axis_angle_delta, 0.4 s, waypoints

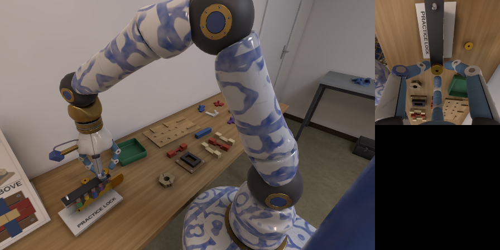R 423 260 111, -1 -1 -100, 95 -32 0, 34, tips 0 -25 146, 21 13 147, -22 13 147. Base. Camera -22 335 529, 63 -56 -54, -64 -77 5

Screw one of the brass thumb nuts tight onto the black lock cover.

position: 0.0 0.0 0.0; rotation: 0.01 0.01 1.00 55.1; gripper: 3.4; thumb: 0.0 0.0 0.0; index: 0.0 0.0 0.0; middle: 0.0 0.0 0.0
base: 0.0 0.0 0.0
